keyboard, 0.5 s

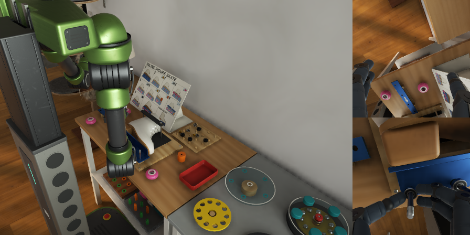R -302 907 1154, 0 100 0, 58 0 -82, 15, tips 0 -17 129, 12 16 131, -12 15 131. L -412 737 1636, 0 100 0, 98 0 18, 126, tips 0 75 145, 12 -74 147, -12 -74 147. Base. Camera 960, 2 56 83, 100 -3 0

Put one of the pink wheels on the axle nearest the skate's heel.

R> d1 r15 z3 middle 0 1 0
